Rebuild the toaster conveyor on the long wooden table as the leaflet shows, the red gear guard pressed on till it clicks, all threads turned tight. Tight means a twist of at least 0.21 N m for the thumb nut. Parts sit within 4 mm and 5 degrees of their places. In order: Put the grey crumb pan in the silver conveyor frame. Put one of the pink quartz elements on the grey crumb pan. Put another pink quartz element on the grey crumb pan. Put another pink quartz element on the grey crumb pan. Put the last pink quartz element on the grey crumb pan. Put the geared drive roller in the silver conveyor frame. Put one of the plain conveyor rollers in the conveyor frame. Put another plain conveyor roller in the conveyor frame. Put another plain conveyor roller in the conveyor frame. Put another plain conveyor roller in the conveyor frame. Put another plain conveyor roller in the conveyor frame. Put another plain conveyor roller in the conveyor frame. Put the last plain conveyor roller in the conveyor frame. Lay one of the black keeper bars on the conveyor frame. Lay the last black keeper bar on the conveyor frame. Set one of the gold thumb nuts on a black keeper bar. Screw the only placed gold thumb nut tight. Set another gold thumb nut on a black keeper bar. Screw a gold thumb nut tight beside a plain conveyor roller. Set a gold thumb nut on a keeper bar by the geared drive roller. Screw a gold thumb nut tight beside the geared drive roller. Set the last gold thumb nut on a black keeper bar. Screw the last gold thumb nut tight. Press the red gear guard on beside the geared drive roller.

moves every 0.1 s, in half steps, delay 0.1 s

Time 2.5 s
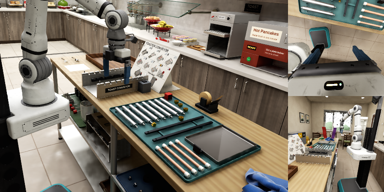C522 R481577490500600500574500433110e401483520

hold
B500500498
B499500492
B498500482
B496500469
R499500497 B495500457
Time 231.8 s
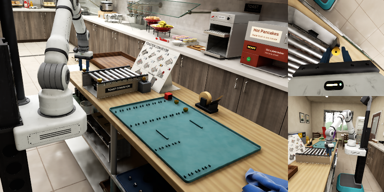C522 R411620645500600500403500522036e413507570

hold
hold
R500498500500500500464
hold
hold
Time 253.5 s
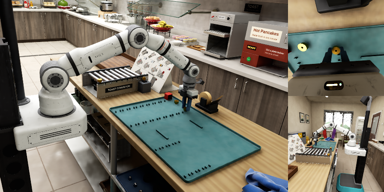C522 R572643571500600500554500416027e498541538

R469420539500452500500
R455432561500428500500
R447450575500414500500
R443464582500406500500
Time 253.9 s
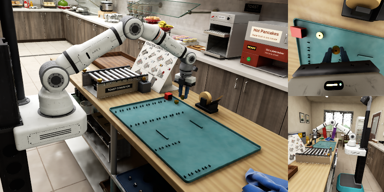C522 R564627581500600500585500448027e490530542

R442468581500404500500
R442468581500404500500
R442466581500404500500
R442468581499404502500
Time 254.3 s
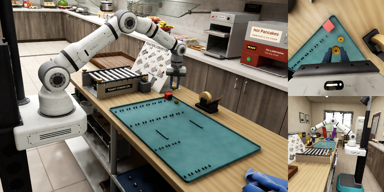C522 R552621598500600500599500512027e482525549

R444466580499404502500
R442466579500404500500
R443466582502404501500
R442470581500404500500
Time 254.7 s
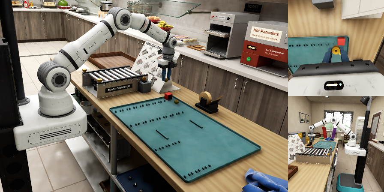C522 R542615612500600500576500565027e477524554

R443474582500404500500
R442478581500404500500
R441480583502404501500
R441484583502404501500
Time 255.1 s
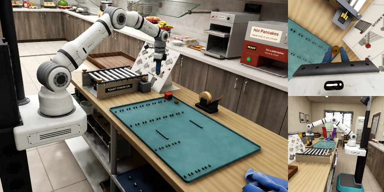C522 R530610628500600500519500598027e471524562

R441486583500404500500
R442490579500408500500
R447492575500414500500
R460494559502434501500
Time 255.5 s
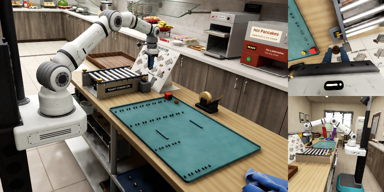C522 R518608644500600500455500590027e465529570

R471496540502454501500
R485498519500476500500
hold
hold
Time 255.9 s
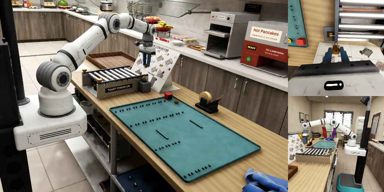C522 R513607651500600500432500573027e463533575

hold
hold
hold
R500516500
R502534501
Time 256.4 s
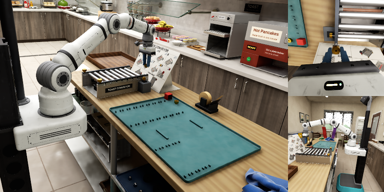C522 R513607651500600500432500573027e463533575

R502544501
R502540501
R499530497
R498522499
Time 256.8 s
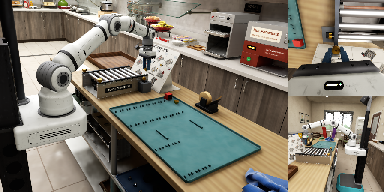C522 R513616652500600500432500573027e464536576

R500516500
R500514500
R500508500
hold
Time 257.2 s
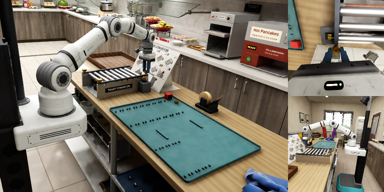C522 R513619652500600500432500573027e464537577

hold
R501502498500550500500
R501502498502600501500
R501502498500626500500
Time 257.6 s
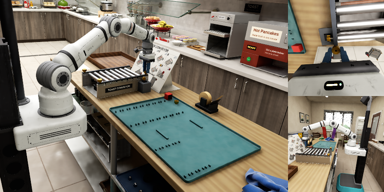C522 R513619652500600500458500591027e464537577

R499502497500628500500
R499502497500630500500
R499502497500630500500
R499502497500630500500
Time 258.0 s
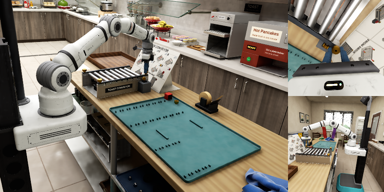C522 R513619651500600501544499590027e464536576

R499502497500630500500
R499502497500630500500
R497502497500628500500
R497502497499628502500
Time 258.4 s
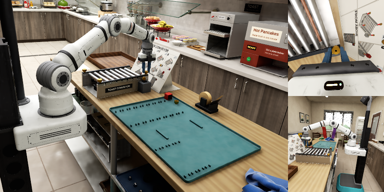C522 R513619651500600500595500532027e464536576

R497502497499630502500
R496502498499630502500
R496502498502630501500
R496502498502630501500
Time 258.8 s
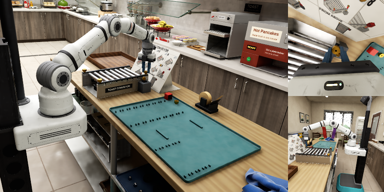C522 R513619651500600501578500437027e463536576

R496502498501630503500
R498502499501630503500
R498502499501630503500
R498502499499628502500
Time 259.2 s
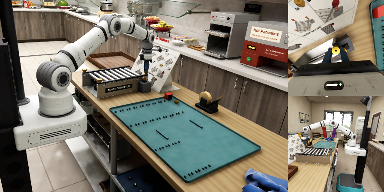C522 R513619651500600501511501401027e463536576

R498502499501628503500
R498502499500630500500
R498502499500630500500
R500502500500630500500
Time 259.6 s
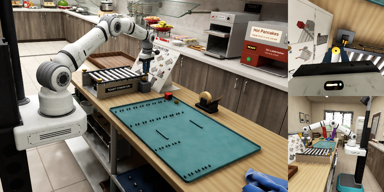C522 R513619652500600500422500437027e464536577

R500502500502630501500
R500502500502630501500
R500502500500622500500
R500502500499580502500
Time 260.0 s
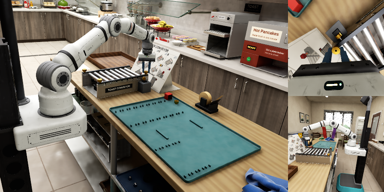C522 R513619652500600501401500510027e464536577

R500502500499534502510
hold
hold
hold
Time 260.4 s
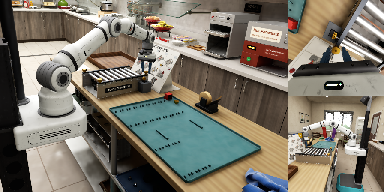C522 R513619652500600500406500535036e464537577

R498500499500490500500
R499500497500450500500
R499500497501404498500
R499498497501378498500
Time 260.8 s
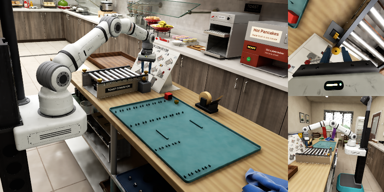C522 R513620651500600500400500503037e464536577

R498498499500372500500
R500498500500372500500
R500500500500370500500
R500500500500370500500
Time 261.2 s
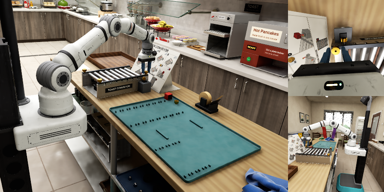C522 R513620651500600501427500432037e464536576

R498500499500372500500
R500500500500372500500
R500500500498372499500
R500500500498370499500
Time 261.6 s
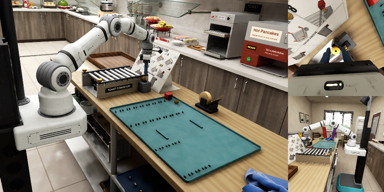C522 R513620651500600501507501400037e464536576

R500500500500370500500
R500498500500372500500
R501498498500372500500
R498500499500372500500
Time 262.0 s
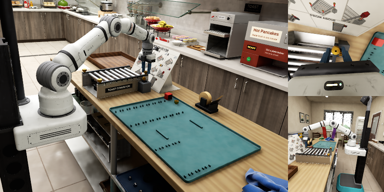C522 R513620651500600500582500443037e464536576

R500502500500370500500
R500500500501370498500
R500500500501372498500
R498498499500372500500
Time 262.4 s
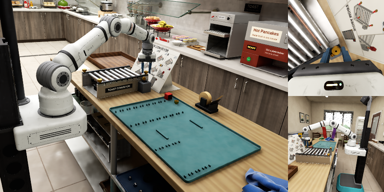C522 R513620651500600501596500529037e464536577

R498500499498372499500
R500500500500370500500
R500500500500370500500
R501498498500372500500
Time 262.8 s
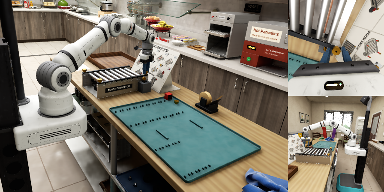C522 R513620651499600500527500596037e464537577

R500500500501372498500
R500500500501372498500
R500500500500380500500
R500500500500420500500
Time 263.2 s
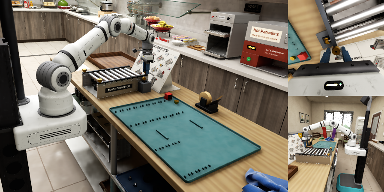C522 R513620651500600500452500588037e464536576

R500500500500466500500
hold
hold
hold
R500500500500500500464
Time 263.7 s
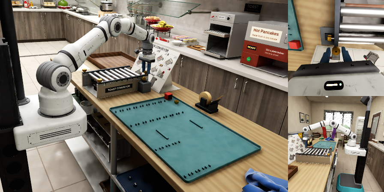C522 R513620651500600500432500573036e464536577

hold
hold
hold
hold
hold
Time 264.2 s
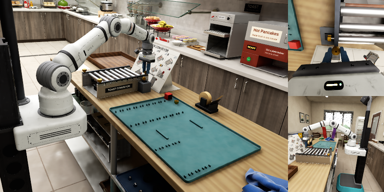C522 R513620651500600500432500573027e464537577

R498498499500528500500
R498498499500574500500
R498498499500612500500
R498498499500626500500
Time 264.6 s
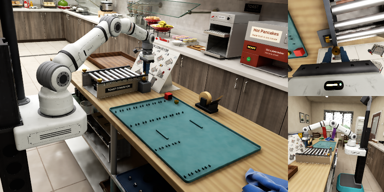C522 R513620651500600500458500591026e464536577

R499498497500628500500
R499498497500630500500
R499498497502630501500
R499498497502630501500
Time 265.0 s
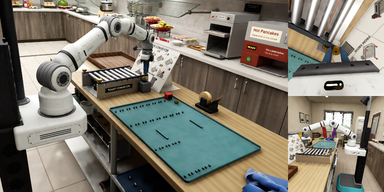C522 R513620652500600500545500589026e464536577

R499498497500628500500
R499498497500628500500
R499498497500628500500
R499498497500630500500
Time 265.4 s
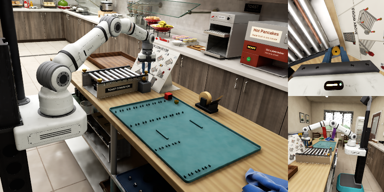C522 R513620652500600500599500511026e464536577

R499498497500630500500
R499498497502630501500
R499498497502628501500
R499498497500628500500
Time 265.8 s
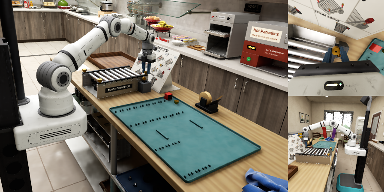C522 R513620652500600501578500437026e464537577

R497498497499628502500
R497498497501630503500
R496498498501630503500
R498498499502630501500
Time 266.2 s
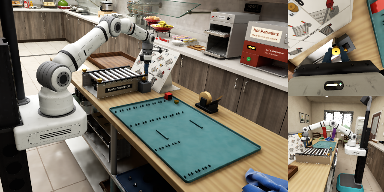C522 R513620652500600500500500400026e464536577

R498498499500628500500
R498498499500628500500
R498498499502628501500
R498498499502630501500
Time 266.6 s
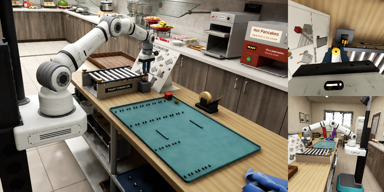C522 R513620651500600500422500437026e464537577

R498498499500630500500
R498498499500630500500
R498498499500602500500
R498498499500554500500
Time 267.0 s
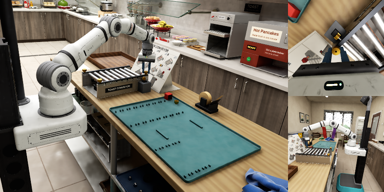C522 R513620651500600500402500521026e464537577

R498498499500516500510
hold
hold
hold
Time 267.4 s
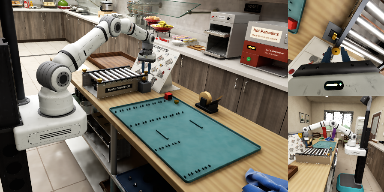C522 R513620651500600500406500534036e464536577

hold
hold
R500500500500474500500
R500500500500426500500
R500500500500388500500
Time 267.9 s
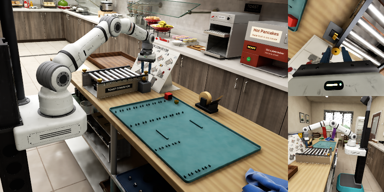C522 R513620651500600500401500513036e464537577

R500500500500374500500
R500498500500372500500
R500498500500370500500
R501500498500370500500
